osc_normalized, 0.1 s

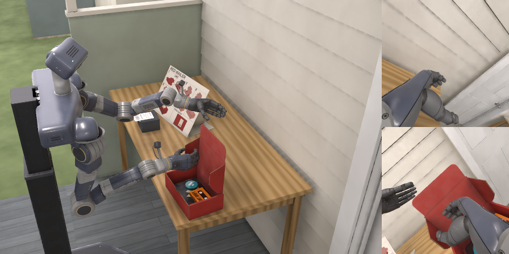R 523 -93 1008, 62 77 -18, 78 -62 3, 40, tips 15 19 125, 21 74 126, 4 74 125, -12 75 122, -27 77 109. L 663 -59 1151, 29 -92 -27, -95 -31 2, 85, tips 15 4 125, 21 -97 125, 4 -97 125, -12 -98 121, -28 -98 106. Base. Camera -15 -1538 2085, 30 80 -52, 94 -35 0

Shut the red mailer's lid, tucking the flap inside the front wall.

[0.003, 0.010, 0.002, 0.027, -0.012, -0.013, 0.16, 0.000, 0.000, 0.000, 0.000, 0.000, 0.000, 0.000, 0.000, 0.000, 0.000, 0.000, 0.000, 0.000, 0.000, 0.000, 0.020, 0.001, -0.004, 0.000, 0.000, 0.000, -0.78, 0.000, 0.000, 0.000, 0.000, 0.000, 0.000, 0.000, 0.000, 0.000, 0.000, 0.000, 0.000, 0.000, 0.000, 0.000, 0.000, 0.000, 0.000]
